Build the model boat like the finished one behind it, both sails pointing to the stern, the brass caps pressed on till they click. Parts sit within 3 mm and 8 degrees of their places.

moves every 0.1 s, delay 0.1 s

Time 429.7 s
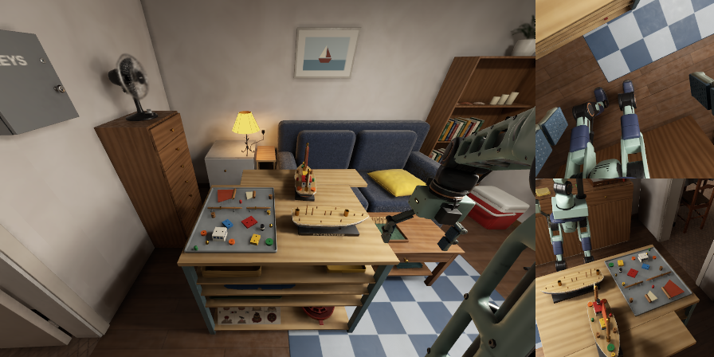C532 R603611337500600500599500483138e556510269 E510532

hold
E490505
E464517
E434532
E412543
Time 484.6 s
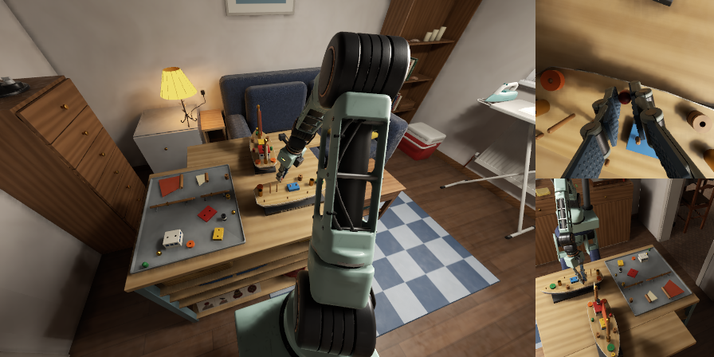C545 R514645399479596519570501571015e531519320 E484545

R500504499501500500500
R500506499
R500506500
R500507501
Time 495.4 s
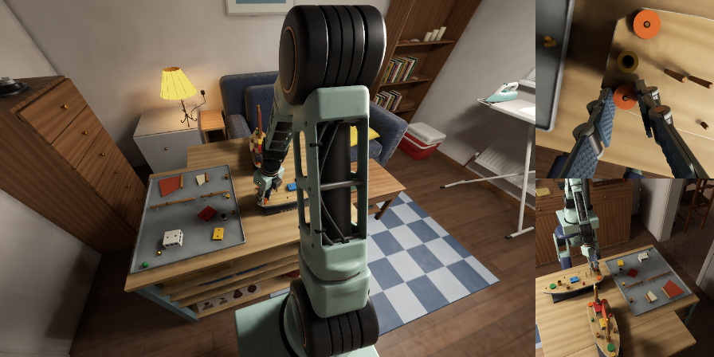C545 R495651370488599511570500571027e516513309 E484545

hold
hold
hold
hold
R500490500
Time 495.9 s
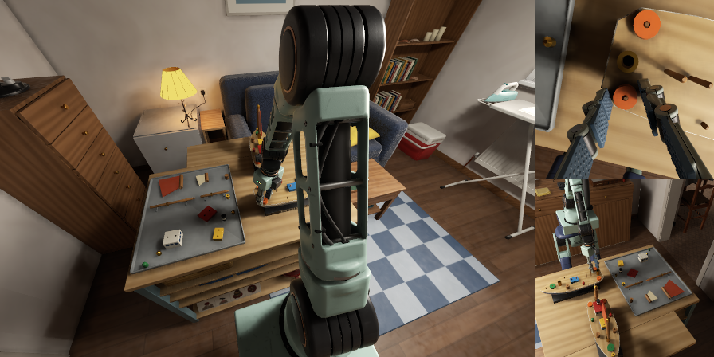C545 R495651370488599511570500571036e516513309 E484545

R499479502
R493467507501500501500
R485462515
R476467526501500501500
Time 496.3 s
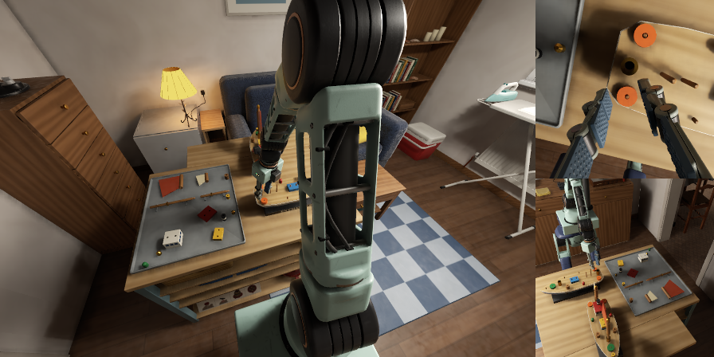C545 R493640372487598512570500571036e516510304 E484545

R468478535501500501500
R463491539501500502500
R462499541502499502500e480518526
R463506540503499502500
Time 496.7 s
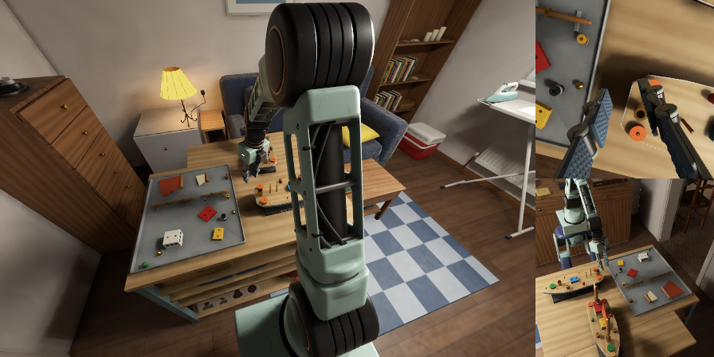C545 R477632389485598513570501572036e509514310 E484545

R462510541503500502500
R463514540502500502500
R463518540503499503500
R464521538
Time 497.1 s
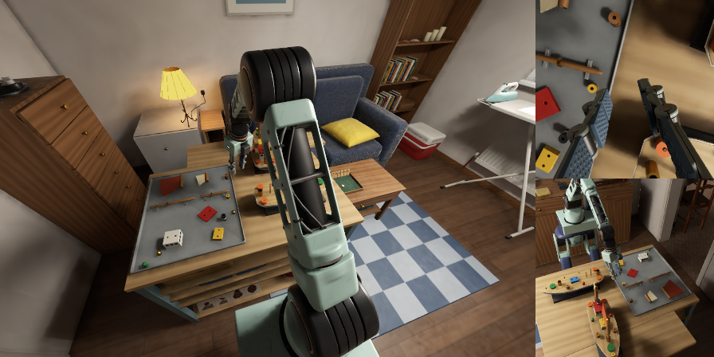C545 R463637405483597515569501572036e503523321 E484545

R466523537503500502500
R467527536503500502500
R471530531
R480529522502500502500
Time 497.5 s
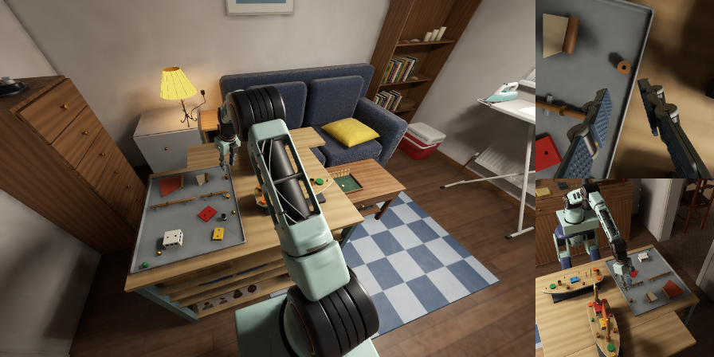C545 R447649421481597518569500573036e493545336 E484545

R488525513
R495514506
R499505501
hold
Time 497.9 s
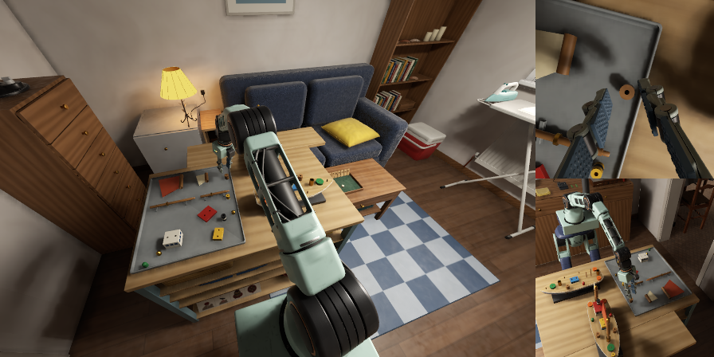C545 R444656425480596519569500573036e491552339 E484545

hold
R500506500
R500513500500499501500
R500517500
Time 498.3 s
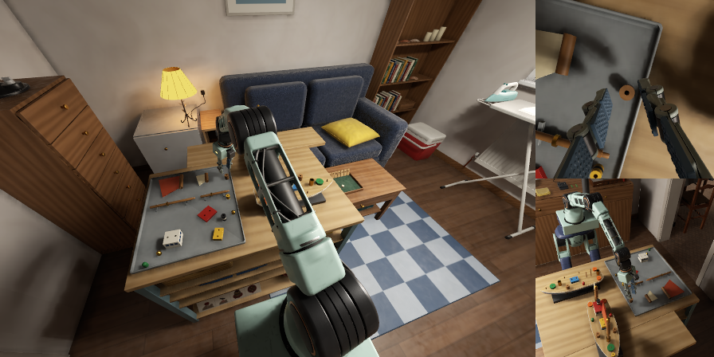C545 R444657425480596519569500573036e491552339 E484545

R501517500
R501517500
R501517500
R500512500
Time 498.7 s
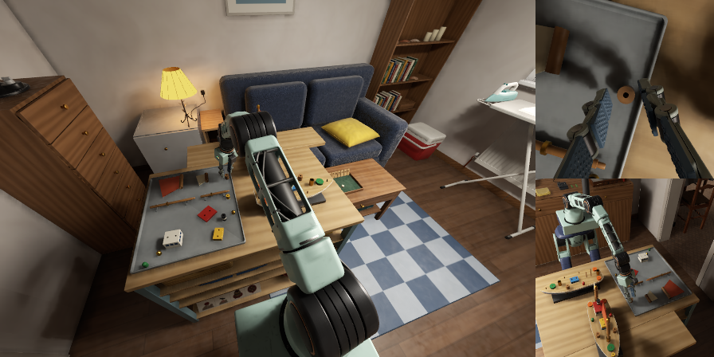C545 R444666425479596519568501573036e491557341 E484545

R500505500
R500501500
R500500500500500500464
hold
hold
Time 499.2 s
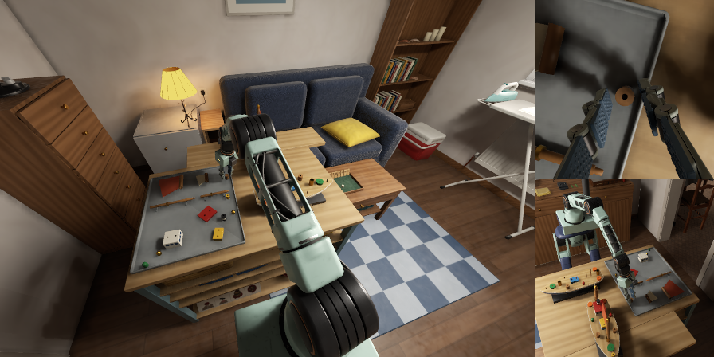C545 R444667425479596519568501573033e491558341 E484545

R500500500
hold
hold
hold
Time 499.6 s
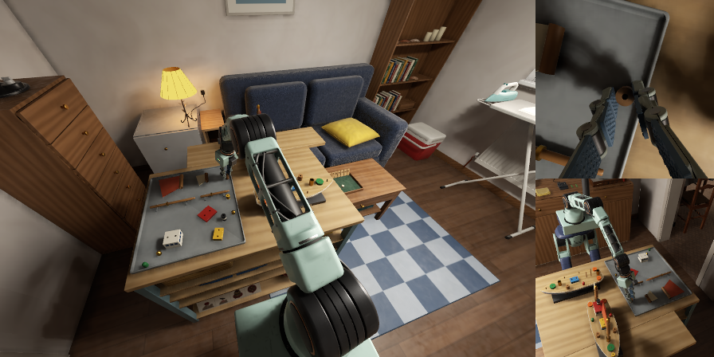C545 R444667425479596519568501573020e491558341 E484545

hold
R500490500
R501478500
R503464499
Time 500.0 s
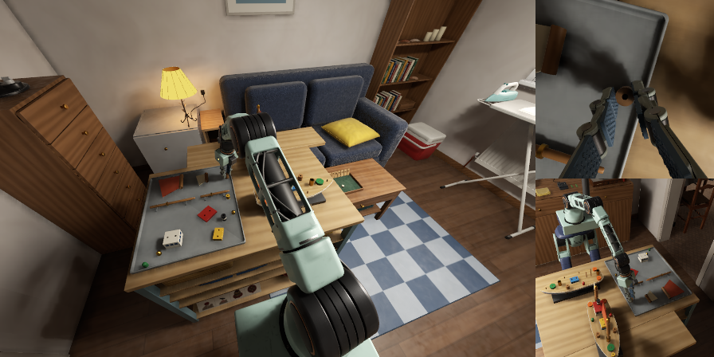C545 R444664425479596519568501573020e491557341 E484545

R505456497
R510449495
R516447493
R522450491
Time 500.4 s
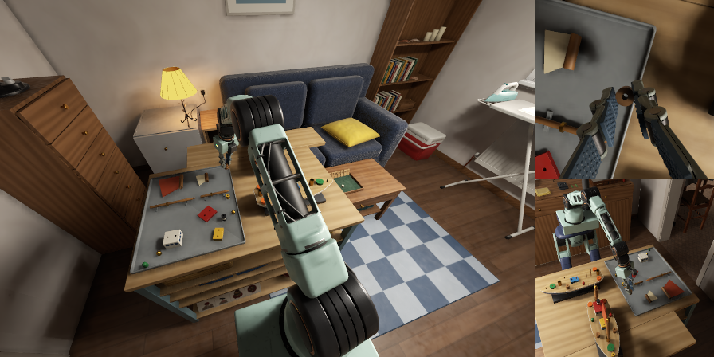C545 R447645423479596519568500573020e494545336 E484545

R527454488
R533459485
R537464484499501499500
R542469482
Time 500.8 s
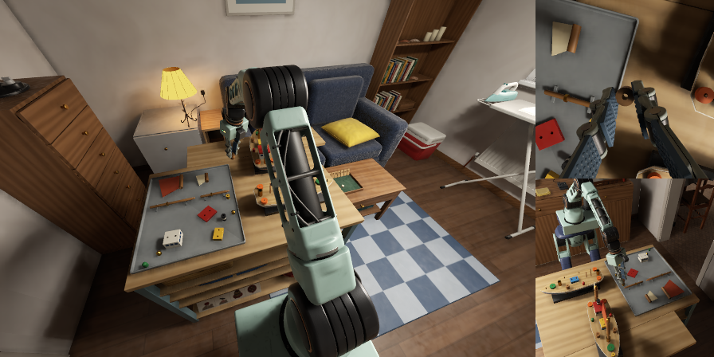C545 R462624417479596520569500573020e504527325 E484545

R545474480
R548479479
R549484479
R550490479499501500500
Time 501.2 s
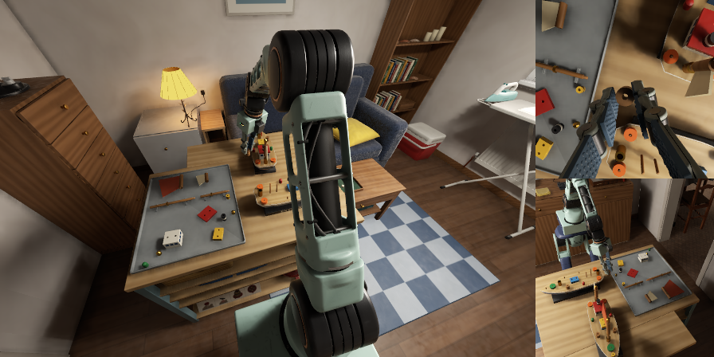C545 R482614408479596520569500573020e515516314 E484545

R550494479
R551498478
R552502478
R552506478
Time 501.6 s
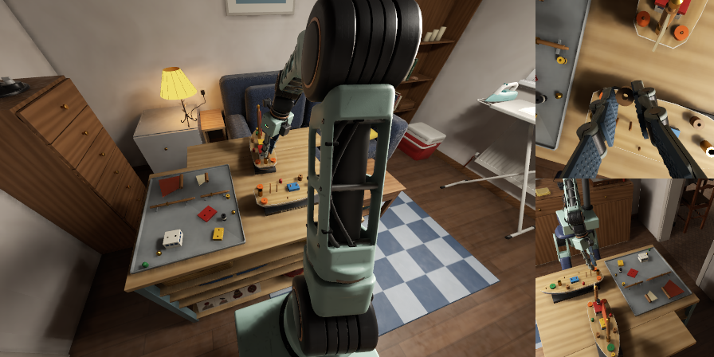C545 R502612400479596519570501572020e522511307 E484545

R550510479500501499500
R549514479
R547518479
R546524480
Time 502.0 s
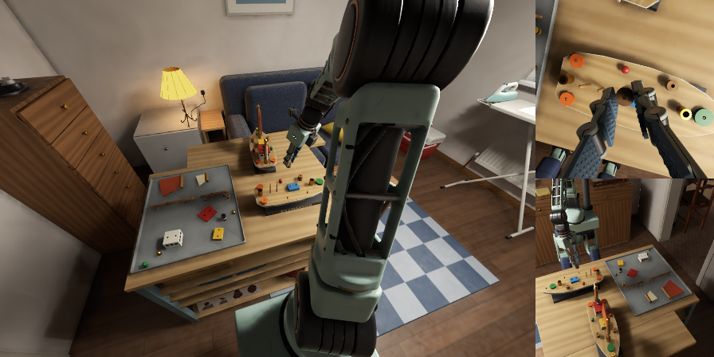C545 R526618390480596520570500571020e530508300 E484545

R543530482e511503506
R536536484
R528541488
R517537493
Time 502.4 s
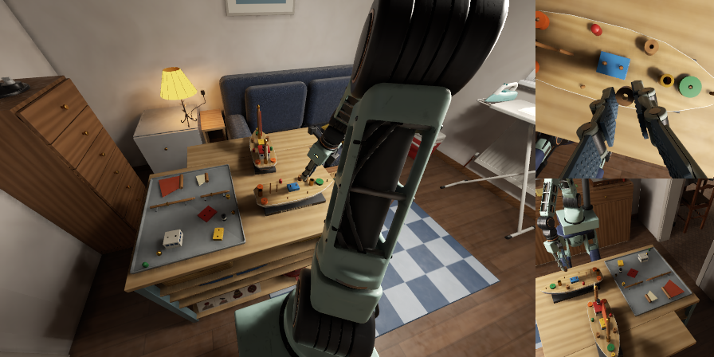C545 R541634383479596520570501571020e536510305 E484545

R508529497
R502515499
R500505499
hold
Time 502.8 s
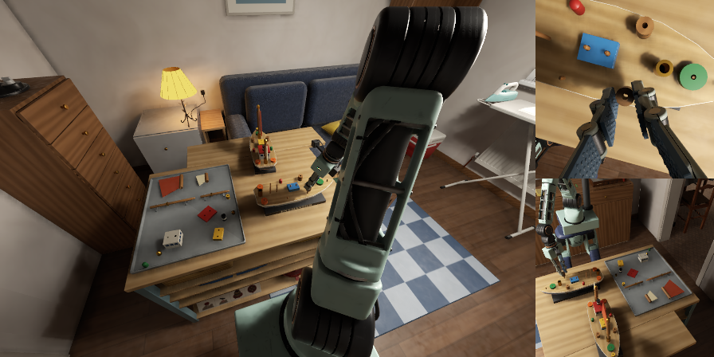C545 R543642382480596520570500571020e538513308 E484545

hold
R500502501
R500505501500500501500
R500506501
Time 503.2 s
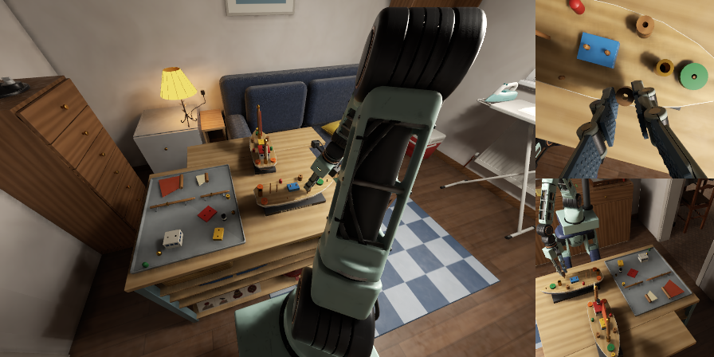C545 R543642382480596520570500571020e538513309 E484545

R500506500
R500507500
R500508500
R500507500
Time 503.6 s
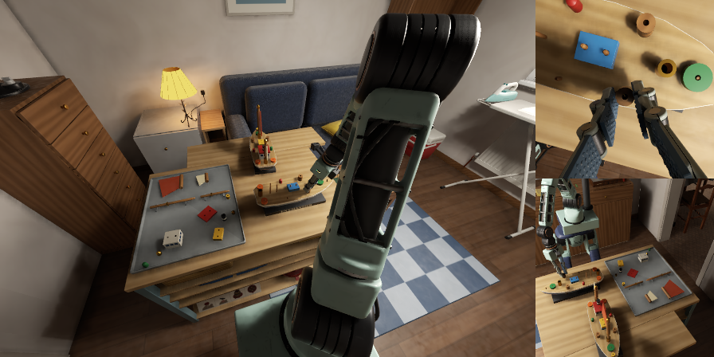C545 R543645383479596520570501571020e540514310 E484545

R500506500
hold
hold
hold
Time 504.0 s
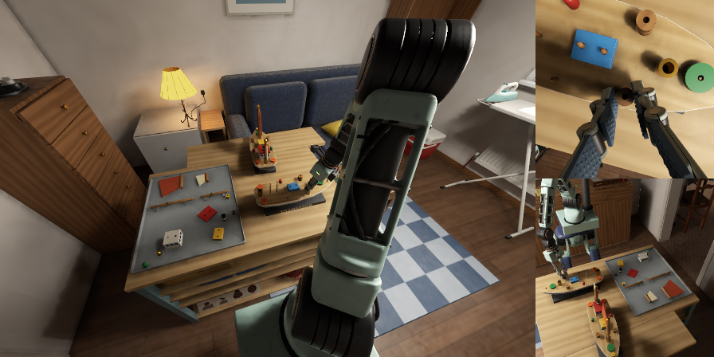C545 R543647383479596520570501571020e540515312 E484545

R500500500500500500510
hold
hold
hold
hold
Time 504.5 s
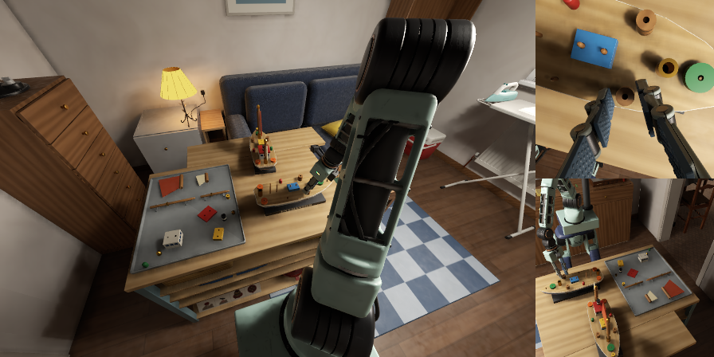C545 R543647383479596520570501571031e540515312 E484545

hold
R500491500
R498481499
R487475494500501500500
R473475488499502499500
